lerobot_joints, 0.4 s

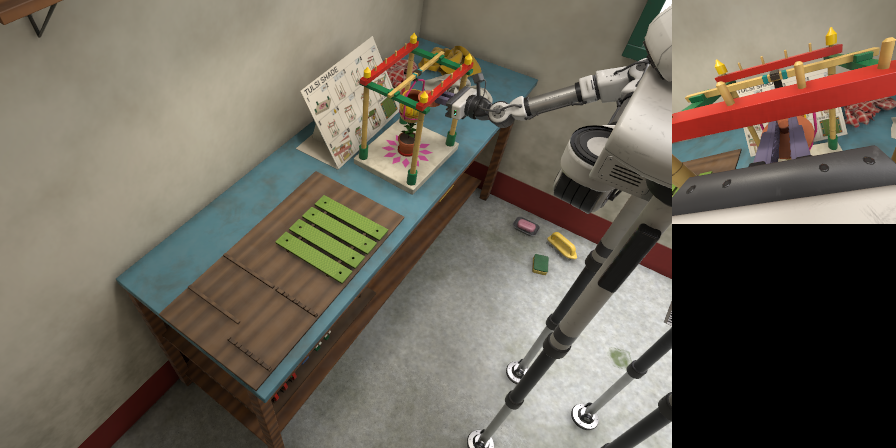R joints 98 105 -117 123 -41 -33 -42, 744 -283 288, 99 -6 -14, -6 -100 -1, 14. Torso joints 687. Base. Camera 229 929 1189, 38 -52 -76, -81 -59 -1
{"j1.pos": 97.9, "j2.pos": 104.5, "j3.pos": -117.1, "j4.pos": 122.8, "j5.pos": -40.7, "j6.pos": -32.6, "j7.pos": -42.2, "grip.pos": 13, "t1.pos": 687.0, "forward.pos": 0.0, "left.pos": 0.0, "turn_left.pos": 0.0}

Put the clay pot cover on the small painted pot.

{"j1.pos": 93.3, "j2.pos": 103.9, "j3.pos": -116.8, "j4.pos": 118.2, "j5.pos": -38.5, "j6.pos": -32.1, "j7.pos": -42.5, "grip.pos": 0, "t1.pos": 687.1, "forward.pos": 0.1, "left.pos": 0.1, "turn_left.pos": 0.0}
